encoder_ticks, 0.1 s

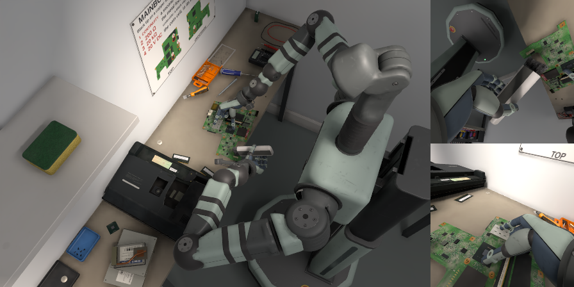R joints 97 55 40 111 -5 11 -45, 472 -151 767, -6 58 -81, 99 11 0, 46, tips 13 -2 106, 16 77 107, 5 38 53, -9 36 47. L joints 75 40 84 132 39 6 102, 296 -53 842, 13 -98 -17, 42 -10 90, 36, tips 15 -14 105, 18 -62 105, 3 -62 105, -11 -62 102. Torso joints 673. Base. Camera 130 523 1971, 24 -42 -87, -90 -44 -4
3147,2674,2499,3310,1994,2176,1541,46,13,-2,106,16,77,107,5,38,53,-9,36,47,2898,2502,3000,3549,2494,2122,3206,36,15,-14,105,18,-62,105,3,-62,105,-11,-62,102,673,0,0,2048

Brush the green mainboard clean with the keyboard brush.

3139,2665,2497,3299,2000,2173,1547,32,13,14,108,14,66,108,5,38,53,-9,36,47,2890,2495,3024,3466,2500,2061,3167,21,12,-30,102,18,-53,104,3,-57,104,-10,-60,102,675,0,0,2048
